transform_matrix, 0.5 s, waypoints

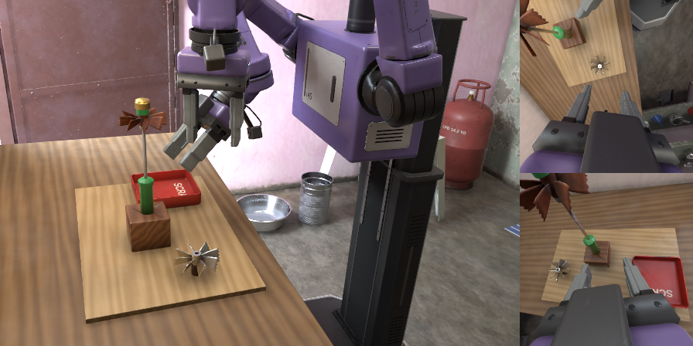R 480 155 149, 70 21 -68, 26 -97 -3, 60. L 460 334 257, 0 0 -100, -91 42 1, 54. Base. Camera 633 1028 521, -31 -86 -41, -95 31 5
right matrix: 0.666 0.257 0.701 0.480 0.156 -0.966 0.206 0.155 0.730 -0.028 -0.683 0.149; gripper: 0.060
left matrix: -0.416 -0.910 -0.004 0.460 -0.910 0.416 0.003 0.334 -0.001 0.005 -1.000 0.257; gripper: 0.054
base: 0.000 0.000 0.000

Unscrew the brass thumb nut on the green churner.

right matrix: 0.476 0.333 0.814 0.511 0.164 -0.943 0.290 0.193 0.864 -0.005 -0.503 0.121
left matrix: -0.999 0.043 0.000 0.510 0.043 0.999 0.003 0.263 0.000 0.003 -1.000 0.295
